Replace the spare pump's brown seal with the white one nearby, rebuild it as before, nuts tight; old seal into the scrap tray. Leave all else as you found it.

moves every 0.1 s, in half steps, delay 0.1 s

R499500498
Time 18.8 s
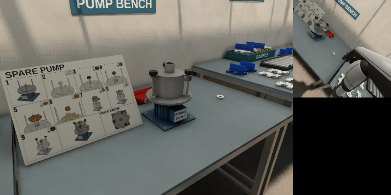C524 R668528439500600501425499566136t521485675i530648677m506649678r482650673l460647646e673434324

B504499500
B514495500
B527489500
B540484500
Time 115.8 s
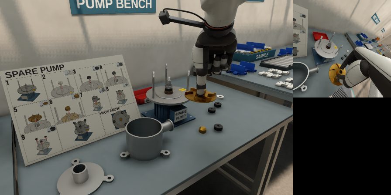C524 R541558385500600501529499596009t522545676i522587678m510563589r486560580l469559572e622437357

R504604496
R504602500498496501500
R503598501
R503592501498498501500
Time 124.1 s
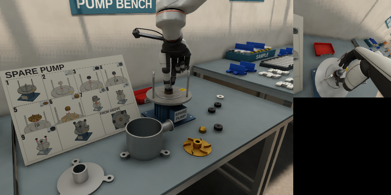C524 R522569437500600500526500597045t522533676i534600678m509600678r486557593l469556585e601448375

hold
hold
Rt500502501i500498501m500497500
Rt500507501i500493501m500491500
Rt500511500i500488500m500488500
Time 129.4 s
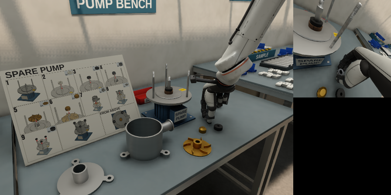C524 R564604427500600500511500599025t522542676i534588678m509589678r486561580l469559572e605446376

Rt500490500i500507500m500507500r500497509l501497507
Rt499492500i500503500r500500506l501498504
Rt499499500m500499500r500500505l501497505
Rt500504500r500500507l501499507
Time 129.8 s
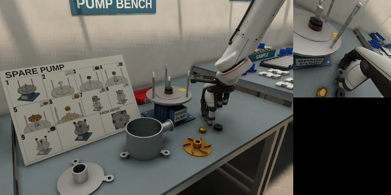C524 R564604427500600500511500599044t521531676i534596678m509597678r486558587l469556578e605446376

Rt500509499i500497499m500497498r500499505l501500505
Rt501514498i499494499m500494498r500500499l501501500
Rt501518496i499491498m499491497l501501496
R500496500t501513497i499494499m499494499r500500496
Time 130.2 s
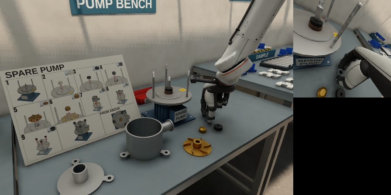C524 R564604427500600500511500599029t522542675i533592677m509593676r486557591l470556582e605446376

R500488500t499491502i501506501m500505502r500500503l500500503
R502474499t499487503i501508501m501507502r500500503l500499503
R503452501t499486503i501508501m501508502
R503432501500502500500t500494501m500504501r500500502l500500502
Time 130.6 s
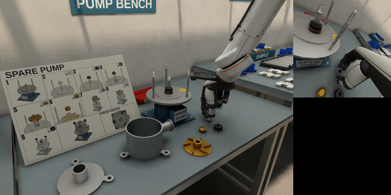C524 R564600427500600500511500599037t521538676i534596678m509596678r486557592l470555583e607445375

R503412501500504500500t500495500i500505500m500505500
R502400499500504500500i500503500
R502394499499504498500
R503394501499504498500
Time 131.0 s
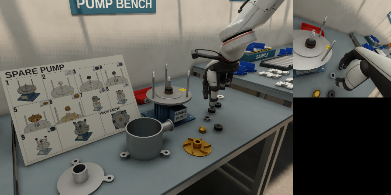C524 R564580427499600501514499599048t521532677i534601678m509601678r486557594l470555585e623437369

R499396503497504499500
R495394503497506499500
R480398505499506498500
R461406511500506500500
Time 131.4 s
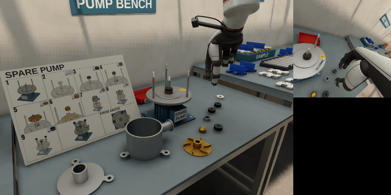C524 R563558427499600500517500598049t521531677i534601678m509602678r486557594l470555585e639434362

R437426516500506500500
R419448521499506498500
R403474524499506498500
R398492524
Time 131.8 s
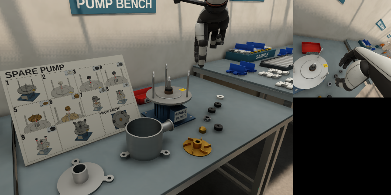C524 R548543431500600500522500598049t521531677i534601678m509602678r486557594l470555585e635434363

R396500525500504500500
R403504524501504502500
R426524517501504502500
R454544512
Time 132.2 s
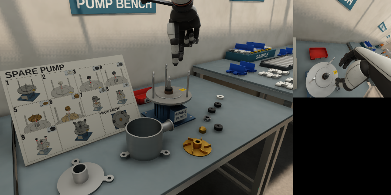C524 R526544436501600500525500597049t521531677i534601678m509602678r486557594l470555585e615440370

R480558505
R496564502
R504570500
R504568500
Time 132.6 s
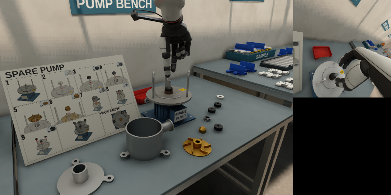C524 R522557436501600500526500597049t521531677i534601678m509602678r486557594l470556585e606445373

R504566500
R504558500
R504544500
R504526500
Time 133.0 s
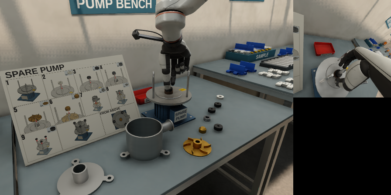C524 R522571436501600500526500597049t521531677i534601678m509602678r486557594l470556585e600449375

R502510499
R502502499
hold
Rt500504500i500498500m500497500
Rt500510500i500492500m500492500
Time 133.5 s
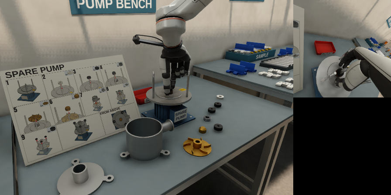C524 R522574436500600500525500597049t521531677i534601678m509601678r486557594l470556585e598450375

Rt500513500i500488500m500488500
Rt500512500i500488500m500488500
Rt500511500i500488500m500488500
Rt500502499i499500500m500500499l500500499
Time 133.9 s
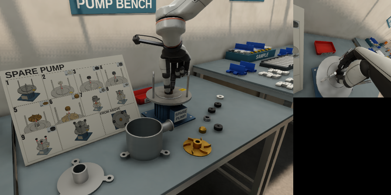C524 R522574436500600500526500597025t521543677i534589678m509590678r486557594l470556585e598450375

Rt501506497i499501499m500500498r499500496l500501497
Rt501508496m499499497l501501496
Rt501511497i499495498m499494498r500500496l501501496
Ri499494499r500500496l501501496
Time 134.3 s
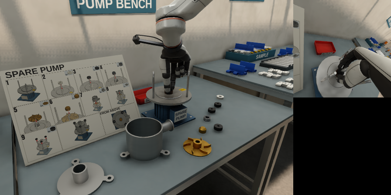C524 R522574436500600500526500597024t521544676i534590678m509590677r486557590l470556581e598450375

Rm500494499r500501496
Rt500507499i500496499m500496499r500501496l501501497
Ri500497499r500501496l500501497
R503496501r500501496l500501497
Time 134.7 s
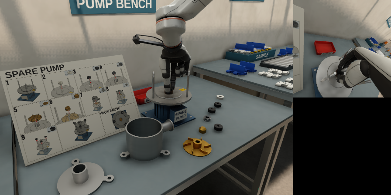C524 R522574436500600500526500597023t521544676i534588678m508589678r486558586l470558577e598450375

R503488501r500501496l500501497
R503478501
R503468501r499502498l500501498
R503462501
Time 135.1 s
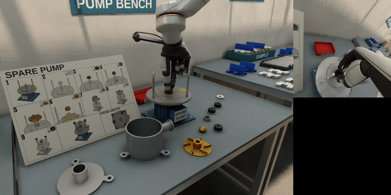C524 R522571436500600500526500597023t521544677i534588678m508589678r486559581l469559574e599449375

R503462501
R503462501
R503460501
R504454500
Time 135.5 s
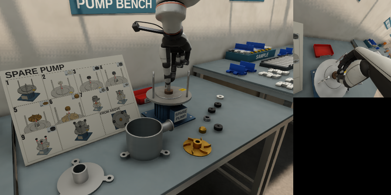C524 R522563437500600500525500597023t521544677i534588678m508589678r485560581l469560573e603447374

R502436499
R504420498
R510410497
R522416496500498500500
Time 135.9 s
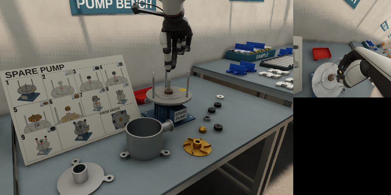C524 R522548436500600500525500597023t521544677i534588678m508589678r485560581l469560573e608444372

R556446487500496500500t500509498m500496499r500501499
R590486479500494500500t500510497i499496499m500495498l500500499
R606512476t500511497
R608522475499496498500r500501499
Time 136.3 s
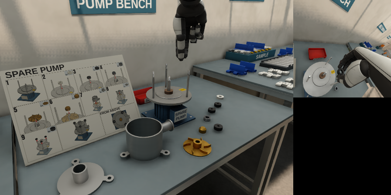C524 R536540433499600500522500598023t521544676i534588678m509589678r486561580l469560573e622437368

R602536476499496498500t500510498
R594552478499496498500
R576570482499496498500
R560586486499494498500
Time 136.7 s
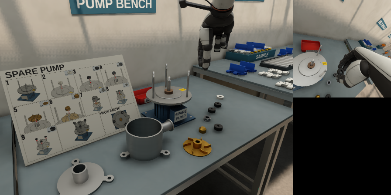C524 R557549428499600500519500598023t521544677i534588678m509589678r486561579l468560572e638434362

R538598492499494498500
R520604495500496500500
R506606499500496500500
R502606499500496500500
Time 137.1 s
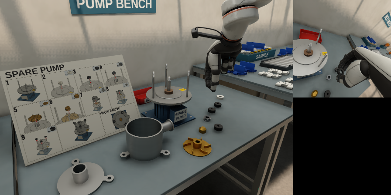C524 R563571427500600500515500599023t521545677i534588678m509589678r486561579l468560572e634434364

R502604499500496500500
R500598500503494501500
R500582500
R500562500501498502500
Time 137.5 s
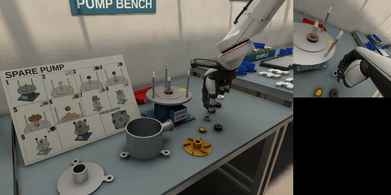C524 R564593427501600500511500599023t521545677i534588678m509589678r486561579l468560572e616440372

R500540500
R500524500t500508498i500497499m500496499
R500510500t500503500i500499500m500499500
Rt500499500i500501500m500501500
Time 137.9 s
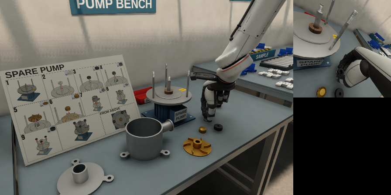C524 R563601427500600500511500599023t521544677i534588677m509589678r486561579l468560572e607444375

Rt500499500i500502500m500501500
Rt500498499i500503500m500502499
Rt500498500i500504501m500503500
Rt500494500i500507501m500506500r500499502l500499502
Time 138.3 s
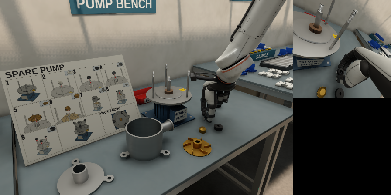C524 R563602427500600500511500599027t521542677i534590677m509591678r486561579l468560572e607445375

Rt501493500i500510500m500506500r500500505
Ri500509500r500497508l501498506
Ri500503500r500499504l502497508
Ri500499500r500496506l501499505
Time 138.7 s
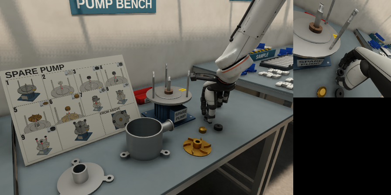C524 R563602427500600500511500599042t521535677i534600678m509597678r486559586l469558576e607445376

Rr500498507l500500502
Rl500500502
Rr500500503
Rr500500501l501500502
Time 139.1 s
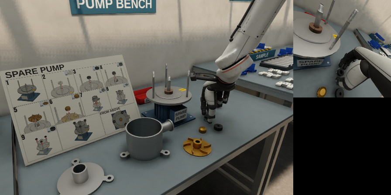C524 R563602427500600500511500599042t521535677i534599678m509598678r486557593l469557581e607445376

Rr500500501l501500502
R502494499
R502488499
R503478501l500499501
R503472501
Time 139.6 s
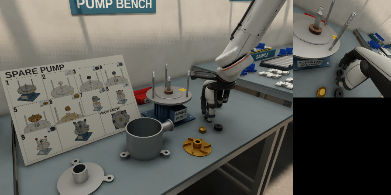C524 R563600427500600500511500599042t521535677i534599678m509598678r486557594l470556583e608444375

R503476501
R502484499
hold
R500496500
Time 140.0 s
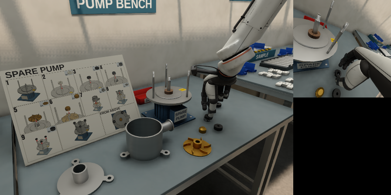C524 R563596427500600500511500599042t521535677i534599678m509598678r486557594l469555584e612442373

hold
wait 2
Rt500495501i499507502m500495497
Rt499480503i496523504m499477481
Rt500465502i495539501m499466456
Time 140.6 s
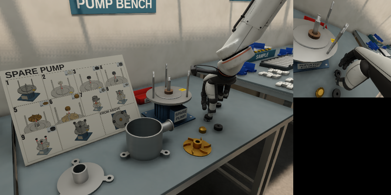C524 R563595427500600500511500599043t521534677i534600678m509597677r486557594l469555584e612442373

Rt501459498i491536497m500470443
Rt501468496i492527495m501489455
Ri493513496m501498472
Ri497506498
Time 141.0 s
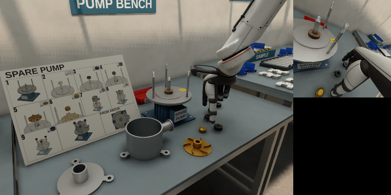C524 R563595427500600500511500599089t522491677i525643678m508561618r486557594l469555584e612442373

Rm500500494
hold
R503494501t500509501i500488502
R503484501t500515501i500482502
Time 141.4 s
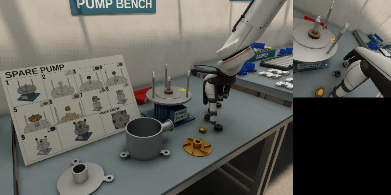C524 R563595427500600500511500599100t522484675i522648676m508562606r486557594l469555584e612442373

R502466499500502500500t500515501i500483501
R502446499500504500500t500512500i500487500
R502430499t500512500i500488500
R503424501500504500500t500513500i500487500
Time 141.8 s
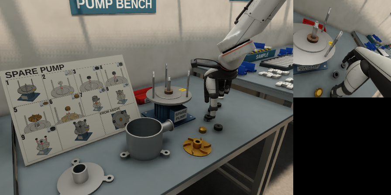C524 R563589427500600500512500599073t522501677i522628678m508562606r486557594l469555584e618439371

R501424502t500513500i500487498
R498426501499504498500t500511500i500488490
R496426502499504498500t500510496i501488483
R490424503499504498500t500509490i502489481
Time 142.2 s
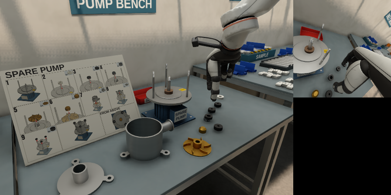C524 R563572427500600500515500599049t522516677i522611675m508562606r486557594l469555584e631435365

R483426506500504500500t501510482i501496491
R473432509500504500500i501498495
R462438510
R453444513499504498500t499501499i500499499
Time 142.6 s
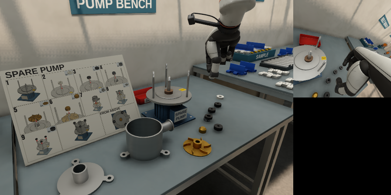C524 R560557428499600501518500598031t523529660i523601658m508562606r486557594l469555584e638434362

R446450513t500504499i500497499m500500497r500501498l501500499
R440458514500504500500t501503496i499500500m501500500r500501500l501500500
R437466516t500502499i500498499m500500499r500500499
R433474518500502500500t501500497i500501500m500500501r500500501l500500501
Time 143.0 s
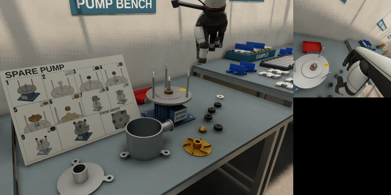C524 R548545430500600500521500598027t523533657i524599656m509562604r486557593l470555584e632435364

R433478518500504500500
R430482517
R434494515499504503500
R438512515
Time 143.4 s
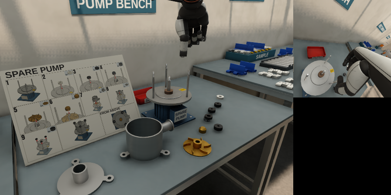C524 R533541434501600500523500597027t524533655i524600656m509562605r486557594l470556585e620438368

R454526512501504502500
R479528506
R496520502
hold
